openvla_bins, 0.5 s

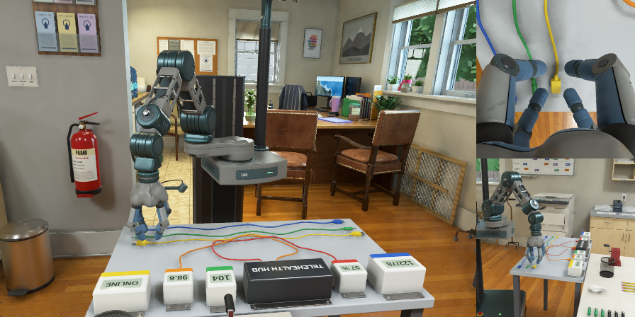R -259 215 967, -3 96 26, -61 19 -77, 41, tips 0 -30 158, 30 0 158, 0 30 158, -30 0 158. Base. Camera 509, 3 -97 -26

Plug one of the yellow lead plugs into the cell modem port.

128 145 133 127 126 129 66 128 128 128 128 128 128 128 128 128 128 128 128 128 128 128
